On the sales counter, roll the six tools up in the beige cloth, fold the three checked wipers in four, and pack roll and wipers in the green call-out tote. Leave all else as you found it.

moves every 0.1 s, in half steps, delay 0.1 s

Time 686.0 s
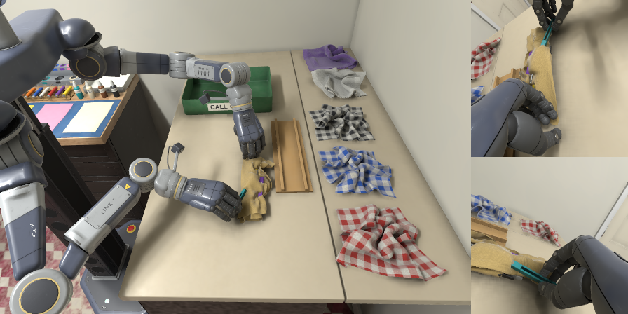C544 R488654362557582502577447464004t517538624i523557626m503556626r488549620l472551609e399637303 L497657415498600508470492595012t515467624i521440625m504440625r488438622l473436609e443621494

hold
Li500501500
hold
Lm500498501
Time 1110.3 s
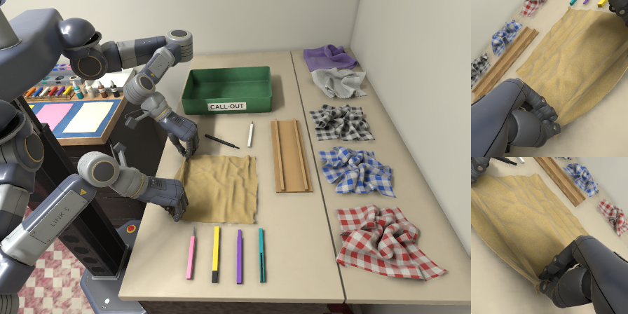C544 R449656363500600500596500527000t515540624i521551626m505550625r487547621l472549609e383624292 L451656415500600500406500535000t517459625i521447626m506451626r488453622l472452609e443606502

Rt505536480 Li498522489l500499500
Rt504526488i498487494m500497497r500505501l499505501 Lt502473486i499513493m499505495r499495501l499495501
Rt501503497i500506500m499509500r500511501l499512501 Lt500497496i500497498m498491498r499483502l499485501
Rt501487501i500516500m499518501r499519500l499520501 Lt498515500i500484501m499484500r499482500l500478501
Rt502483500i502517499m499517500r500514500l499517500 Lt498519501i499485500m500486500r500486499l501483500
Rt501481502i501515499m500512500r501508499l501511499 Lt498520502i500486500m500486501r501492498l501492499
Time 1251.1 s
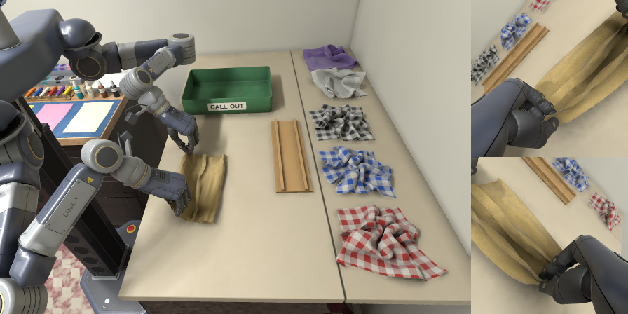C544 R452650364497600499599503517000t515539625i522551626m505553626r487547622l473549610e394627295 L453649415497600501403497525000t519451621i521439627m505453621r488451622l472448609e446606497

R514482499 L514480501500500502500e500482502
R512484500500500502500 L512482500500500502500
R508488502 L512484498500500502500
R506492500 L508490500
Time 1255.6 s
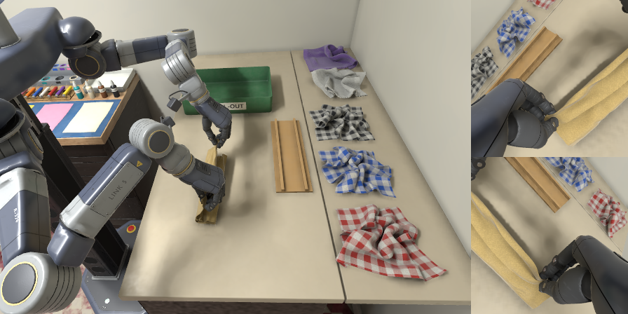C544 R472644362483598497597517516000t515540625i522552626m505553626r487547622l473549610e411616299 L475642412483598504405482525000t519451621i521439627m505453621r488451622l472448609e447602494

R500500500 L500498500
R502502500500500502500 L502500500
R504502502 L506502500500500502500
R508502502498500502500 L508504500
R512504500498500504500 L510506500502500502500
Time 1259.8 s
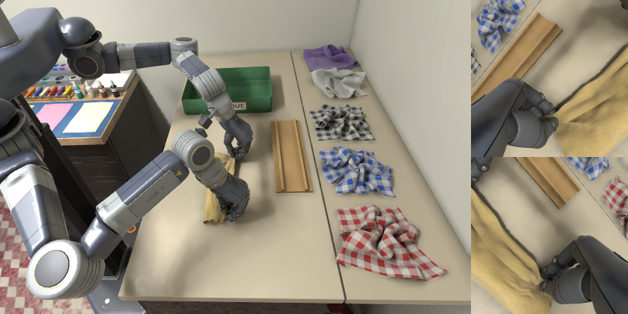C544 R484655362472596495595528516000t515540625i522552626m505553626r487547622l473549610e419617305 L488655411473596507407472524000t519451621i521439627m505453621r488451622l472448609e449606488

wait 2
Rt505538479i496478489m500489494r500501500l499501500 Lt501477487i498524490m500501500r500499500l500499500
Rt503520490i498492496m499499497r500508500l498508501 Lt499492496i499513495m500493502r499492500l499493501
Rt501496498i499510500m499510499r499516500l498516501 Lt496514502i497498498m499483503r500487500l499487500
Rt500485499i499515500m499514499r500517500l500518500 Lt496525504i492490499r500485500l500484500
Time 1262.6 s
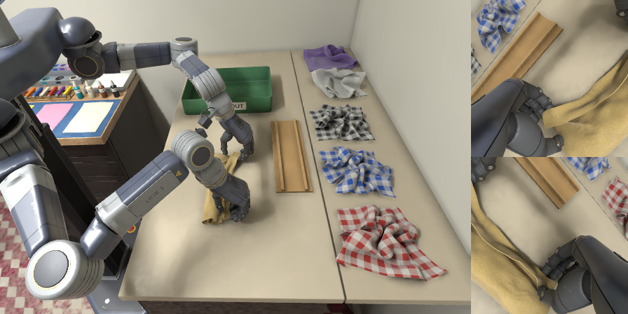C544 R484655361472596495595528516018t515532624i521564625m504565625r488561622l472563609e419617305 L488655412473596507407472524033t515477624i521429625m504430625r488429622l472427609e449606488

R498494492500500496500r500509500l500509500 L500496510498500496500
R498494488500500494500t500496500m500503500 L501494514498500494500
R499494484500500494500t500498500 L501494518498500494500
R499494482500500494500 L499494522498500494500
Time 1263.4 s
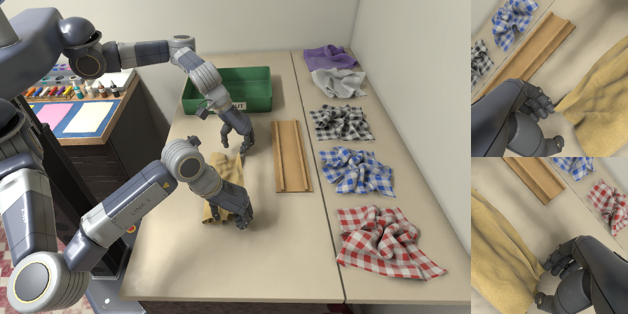C544 R485653354480598497597520516034t515522624i521571625m504571625r488571622l472573609e413619301 L489653419480598505405479525034t515478624i521429625m504429625r488428622l472426609e446607496

R499488476500500492500e482498489 L501486524498500492500
R503482476502498492500e482494487 L503478524498500492500
R505476476502498492500 L507472524496502490500
R509470476500498490500 L509468524496504490500e487486528
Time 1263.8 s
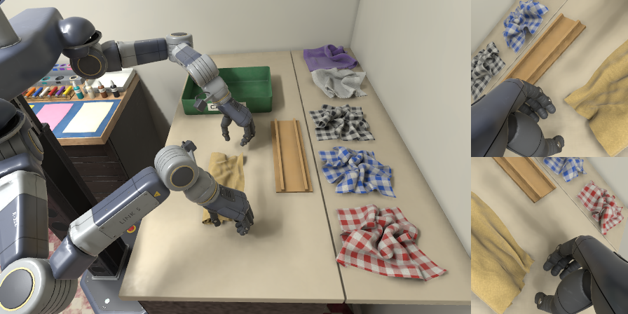C544 R485650348485599498597515517034t515522624i521571625m504571625r488571622l472573609e409619299 L490650424486599504404486526034t515478624i521429625m504429625r488428622l472426609e443607501

R511464476500496488500 L509464526496504490500
R511460478503496486500 L509462524496504488500
R511460478502496488500 L509464522498504490500
R509466480502498490500 L507470520498502492500
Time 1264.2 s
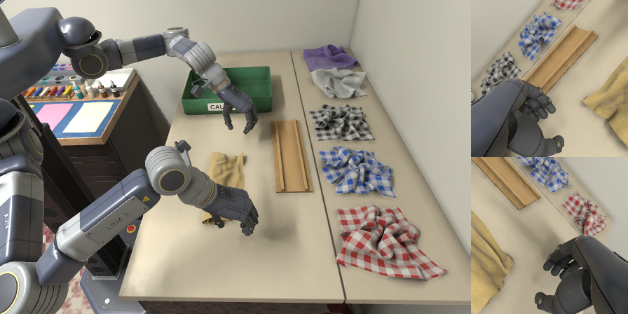C544 R489641342495600499598505520034t515522624i521571625m504571625r488571622l472573609e405617296 L493641430495600501404495529034t515478624i521429625m504429625r488428622l472426609e440604508

R507474484502498492500 L505476516496502492500
R504482490500498494500 L504484510
R502488494500500496500 L502490506500500498500
L500494504500500498500
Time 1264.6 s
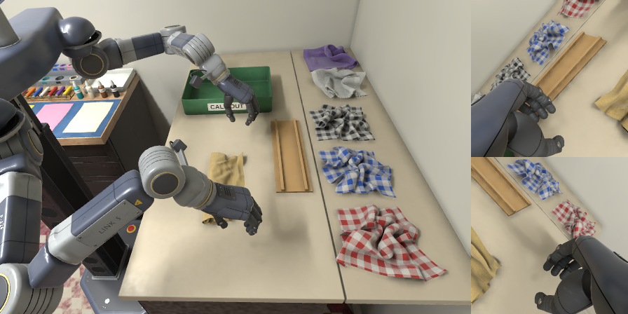C544 R491637340500600500598500521034t515522624i521571625m504571625r488571622l472573609e404617296 L495637432499600500405499530034t515478624i521429625m504429625r488428622l472426609e438604510

L498498502
R498498502
hold
Rt500495500i500506500m500505500r500506500l500506500 L496500500t500506500i500495500m500494500r500494500l500494500
R494500506t500487500i500513500m500513500r500512500l501511500 L492500496t500513500i500487500m500487500r500487500l500489500
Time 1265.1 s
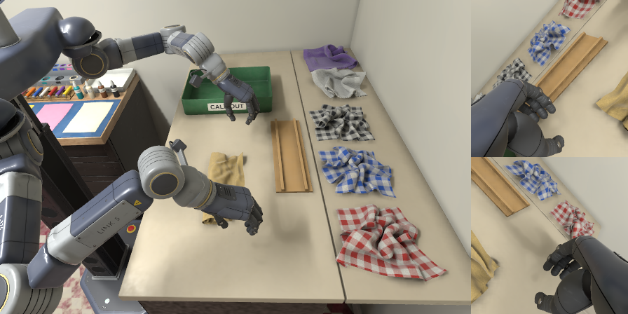C544 R491637339500600500598500521034t515522624i521571625m504571625r488572622l472573609e404617296 L495637432500600500405500530035t515478624i521428625m504429625r488428622l472426609e438604511

R490502512500502500500r500512500 L488502492500498500500
R483506517502504500500 L483506485498494500500
R479508521502506500500l500504500e494504498 L477508477498492500500l500496500
R473510527502508500500e494504498 L471510471498492502500e511496480
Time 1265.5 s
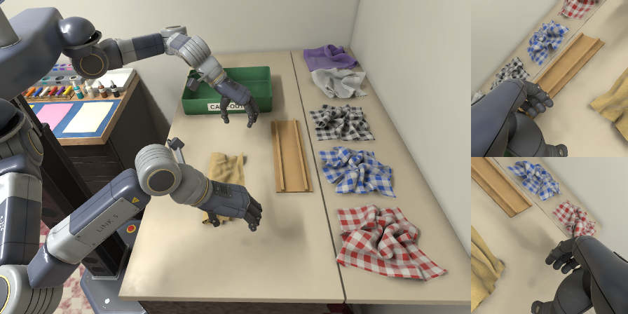C544 R488638342500600501598500519059t515510625i521583625m504584626r488584622l473584609e404618296 L492638429500600499404500527059t514490625i521416625m504416625r487416622l472416609e439604510

R469512533502510500500 L467512467498492502500
R469512535502510502500 L467512465498490500500
R469514535504510502500 L467512467498490500500
R471514535504510500500 L467512467498490502500
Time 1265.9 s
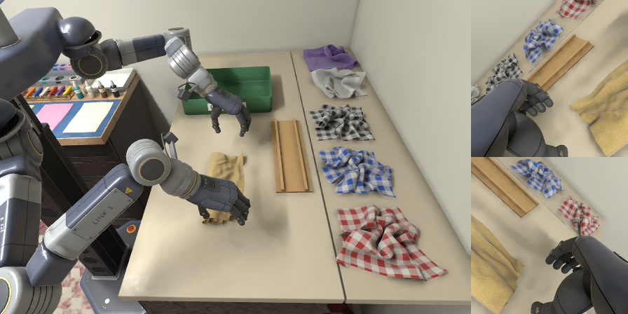C544 R482641349500600502599500512060t515510624i521584625m504584626r488584622l472587609e402619296 L486641421499600498402500520060t515491624i521416625m504416625r487415622l472413610e442604505

R471514533502510500500 L467514467498490502500
R473516529502508502500 L469514471498492500500
R479518523502506502500 L473516475498494500500e511502474
R485524517500504500500 L481522481498494500500
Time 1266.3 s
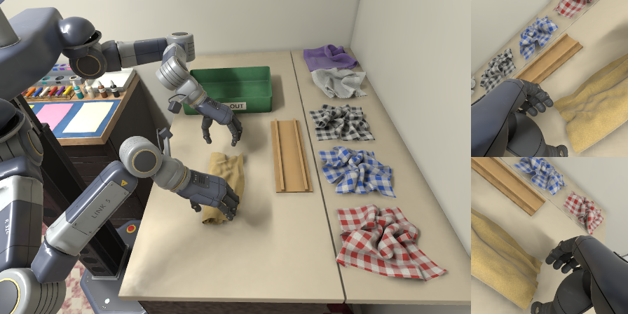C544 R476645356499600505600501504060t515510624i521584625m504584626r488584622l472587609e402624297 L478645413499600496401499513060t515491624i521416625m504416625r487415622l472413610e446606497

R490526512500502500500e494510502 L486526487
R494524508 L490526494
R496524506 L494526498
R498522504 L496524500
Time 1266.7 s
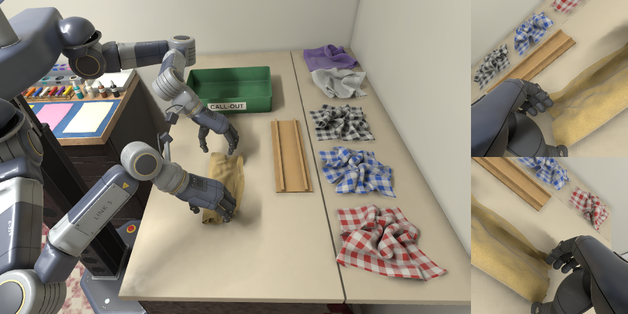C544 R475651358499600505600501503060t515510624i521584625m504584626r488584622l472587609e401625298 L477650411499600495401500512060t515491624i521416625m504416625r487415622l472413610e446608496

R498518502 L498520500
R498516500 L498518500
R498514500 L496516502
R498512502 L498512502
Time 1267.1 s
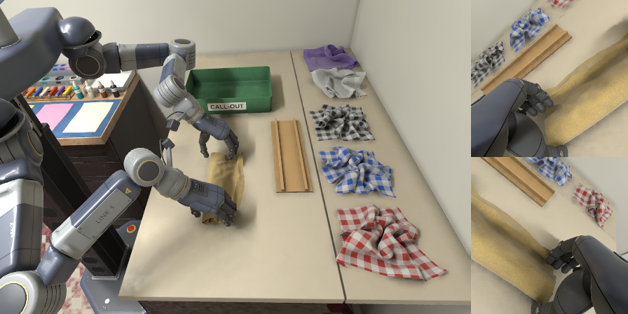C544 R475655358499600505600501503060t515510624i521584625m504584626r488584622l472587609e399628298 L476655411499600495401499512060t515491624i521416625m504416625r487415622l472413610e445611495

R498508502 L500510502
R498506500 L498506502
L498504502
hold
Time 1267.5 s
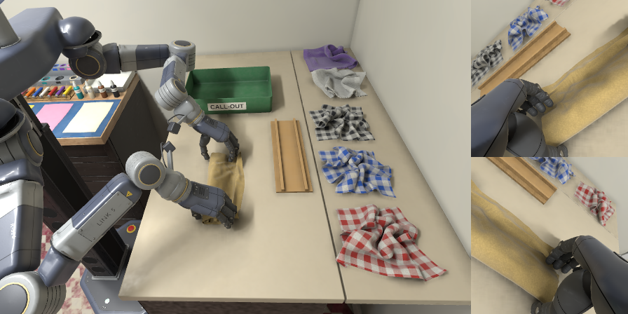C544 R475657358499600505600501503060t515510624i521584625m504584625r488584622l472587609e398630299 L476657411499600495401499512060t515491624i521416625m504416625r487415622l472413610e445613496

hold
R498500502t500502500i500498500m500498500r500498500l500499500 Lt500498500i500502500m500502500r500502500
Rt500511500i500490500m500490500r500490500l500490500 Lt500489500i500511500m500510500r500510500l500509500
Rt500513500i500488500m500488500r500488500l500489500 Lt500488500i500513500m500512500r500512500l500511500
Rt500512500i500488500m500488500r500488500l500490500 Lt500489500i500512500m500512500r500512500l500510499
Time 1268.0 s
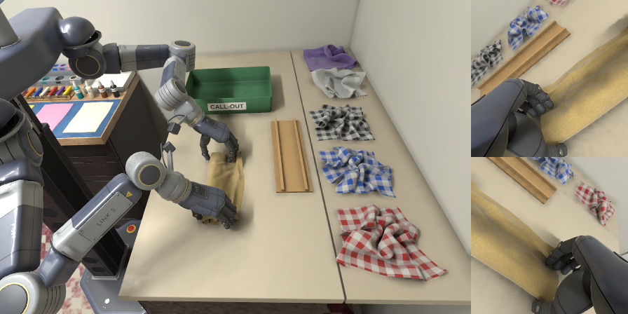C544 R475657358499600505600501503049t515515625i521578625m504579626r488579622l473581610e398630299 L477657411499600495401500512049t515486625i521421625m504421625r487421622l472418610e445613496

Rt501509498i499495499m500497499r500494500l500494500 Lt501492499i499504500m500502500r500506500l500506499
Rt502523494i499488497m500494498r500495500l500494500 Lt502477494i499511498m500506498r500505500l500506500
Rt504535487i499481495m500490497r500495500l500494500 Lt504464487i499518495m500510497r500505500l500507500
Lt503467487i500519495m500512497
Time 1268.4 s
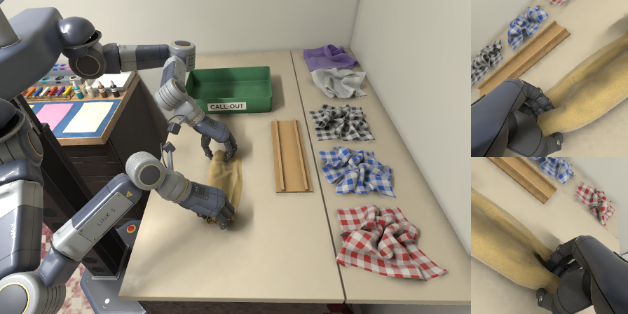C544 R475657358499600505600501503020t516533622i521566624m504570624r488569622l472572610e398630299 L476657411499600495401499512021t516468622i521433624m504430624r488430622l472428609e445613496

Rt501516493m500492498r500495500l500494500 L498498500t502483493m500509498r500506500l500506500
R498498502t500504499i500492498m500496500r500494500l500494500 Lt500495499i500509498m500504500r500506500l500506500
Rt499497503i500494500m500498501l500494500 L498500500500498502500t500502502i499507499m500501501r500506500l500506500
Rt499493504i500496500m500499501r500496499 Lt499505503i499505500r500505500l500505500
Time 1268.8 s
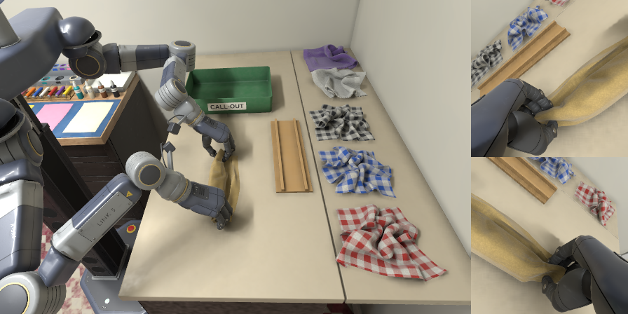C544 R475657358499600505600501503002t517546618i521562624m504563623r488563622l472565610e398630299 L476657411499600495401499511002t517456619i521438624m504439623r488437622l472435609e445613496

Rt499493504i500497500m500499501r500496499l500496500 Lt499506503i500504500m500500501r500504500l500504500
R498498502500502500500t499494502r500496500l500496500 Lt499506502i500502500r500503500
Rt499495502i500500501 Lt499505502r500502500l501503500
Rt499496501m500499500r500498500 Lt500504501r500502500
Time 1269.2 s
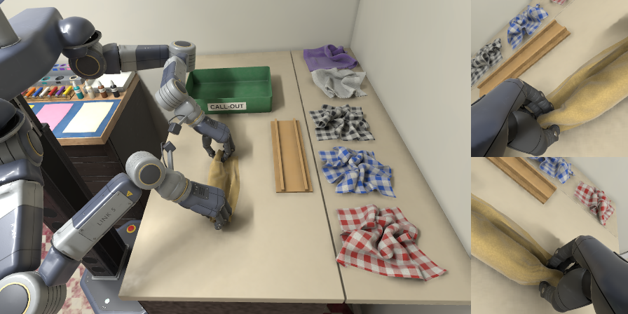C544 R475657358499600505600501503008t516538622i521559624m504562625r488558622l472560610e398630299 L476657411498600495401499511008t516463622i521441625m504439624r488442622l472440609e445613495

Rt499497501 L498498500t500503501i500499500
Rr500498500l500499500 Lt500502501m500500501
Lt500502501
Rt500499501 L498498502i500499501
Li500500501
Lm500501500r500501500l500501500
Rm500499501l501499500 Li500501500
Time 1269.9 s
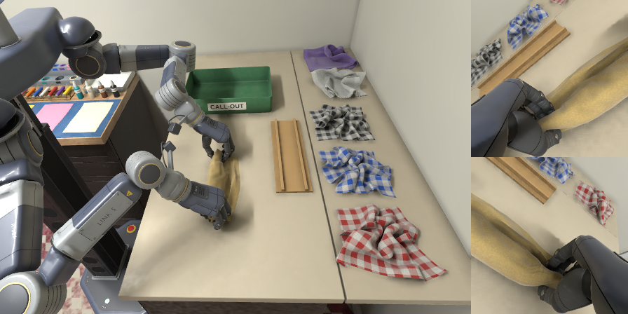C544 R475657358499600505600501502012t515533624i521559625m504561625r488555622l472558610e398630299 L476657411498600495401499511013t515467624i521440626m504440625r488445622l473443609e445613495

Rt500501500i500499500r500499500 Lt500499500i500502500
Rt501511496i500494498m500496499l500498500 Lt501489497i500507498m500504499r500501500l500501500
Rt503525490i499487495m500492497 Lt502476491i499513495m501507497
Rt505535482i499481492m500489495r500499500 Lt504465483i499519492m501511496r500501500l500501500
Lt504468483i499518492m501509496r500501500l500501500
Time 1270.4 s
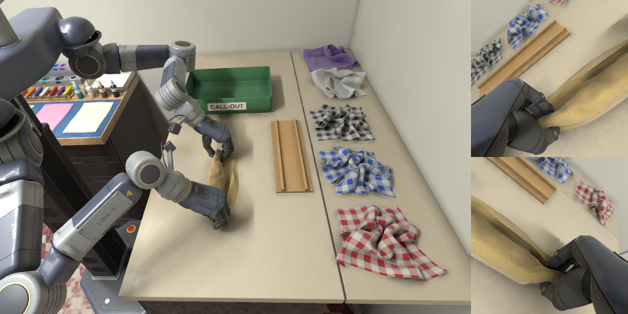C544 R475657358499600505600501502000t516541622i520556624m504556624r488554622l472556610e398630299 L476657411498600495401499511003t515461623i521443625m504444624r488445622l473443609e445613495

R498500502i500482492r500499500 Li499519492r500501500l500501500
Rt504528484m501492497r500499500l500499500 Lt504469483i499521491m500507497r500502500l500502500
Rt503528484i498481492r500498500l500498500 L498500500498500500500r500502500
R498498502i492483493m501492497 Lt505469483i502522491m500508497r500502500l500502500
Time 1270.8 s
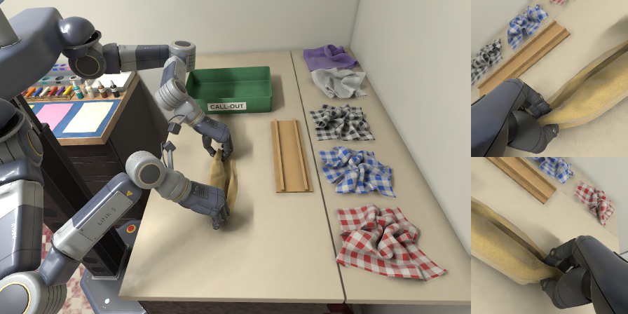C544 R475657358499600505600501502000t518546620i530554624m504553623r488553622l472555610e399630299 L476657411498600495401499511000t515459622i518441625m504446623r488447622l472445609e445613495

Rt502526485r500498500l501498500 Li501523491r500502500
Ri491483493m501493497r500498500l501498500 Ll500501500
Ri495479491m501492497 Lt504469483i502524490m501508496l500501500
R498500502t504526486i496477490 Lm501508497r500501500l500502500
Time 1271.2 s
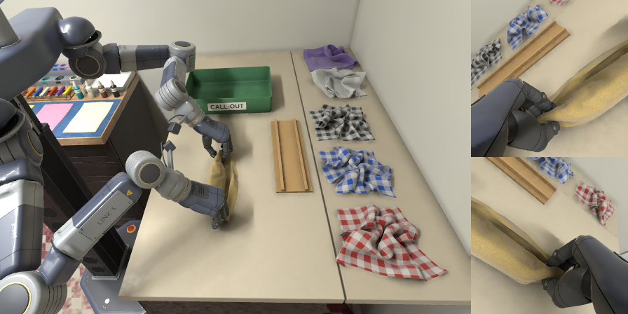C544 R475657359499600505600501502000t517547620i523558626m504553624r488550622l473552610e399630299 L476657411498600494401499511000t516453621i525441626m504449623r488449622l472447609e445613495

Rt503526485 L498498500500502500500r500502500
Rm501491496r500499500l500499500 Li499526489
Rt503527484i495476489
Lt505473485
Ri495476489 L498500502500500498500
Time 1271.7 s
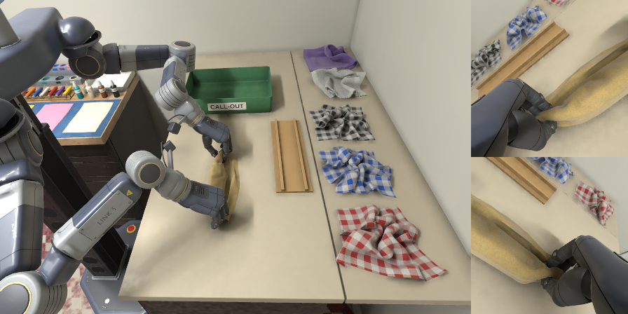C544 R475657359499600505600501502000t517548621i525558626m504554624r488549622l473551610e399630299 L476657410498600494401499512000t515453621i520439627m504449623r488451622l472449609e445613495

Rr500499500l500499500 Li499527488l500501500
Li499528488m500508496
Rm501490496 Lt504473484r500501500
hold
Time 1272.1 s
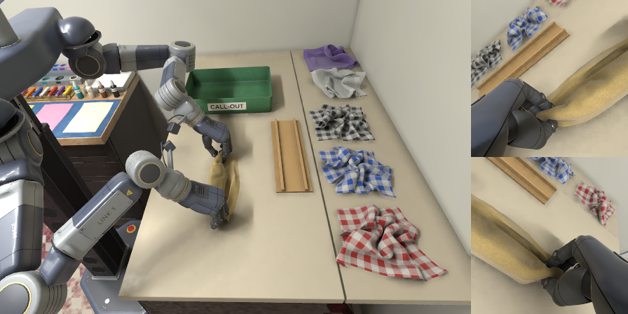C544 R475657359499600505600501503000t517548621i523558626m504554624r488549622l473551610e399630299 L476657411499600494401499512000t516452621i523439627m504449624r488451622l472449609e445613495

Ll500501500
Lt504473484
Ri496475489
R498498502 L498498500i495528488
R498498502500498498500 L498496500e502492500
R498496502m501490495
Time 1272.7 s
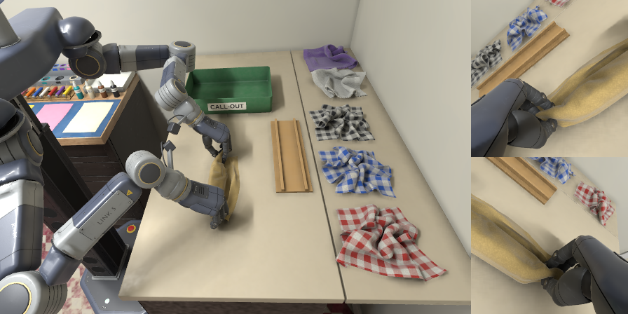C544 R475657359499600505600501503000t517547621i523558627m504553625r488548622l473550610e398630299 L476657410499600494401499512000t517451621i524439627m503452623r488452622l472450609e445612495

R498494502500498500500 L498494500498502500500r500501500
R498492502502498500500 L498492500
R498492502502496500500 L500492500498502500500
R498490502502496498500 L500490500498504500500
